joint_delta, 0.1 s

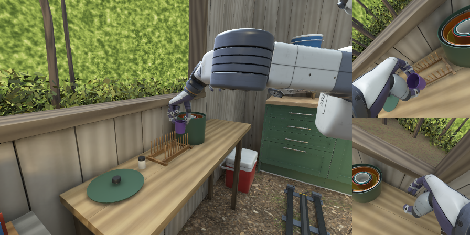R joints 72 48 -42 94 67 -86 38, 631 -263 286, 1 26 -97, 100 0 1, 38, tips 15 21 125, 24 73 126, 6 73 125, -10 41 66, -21 39 60. L joints 98 48 -97 105 61 -70 65, 607 201 177, 0 0 -100, -100 -4 0, 41, tips 15 -18 124, 23 -74 126, 6 -74 125, -10 -42 56, -22 -41 52. Torso joints 655. Base. Camera 226 785 362, 55 -80 -24, -82 -57 0

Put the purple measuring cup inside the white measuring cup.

Rt500500500i500500500m500500501l500500500 L506413522444517474504485t501485498i499507499m500507498r500500500l501501501 B500500500
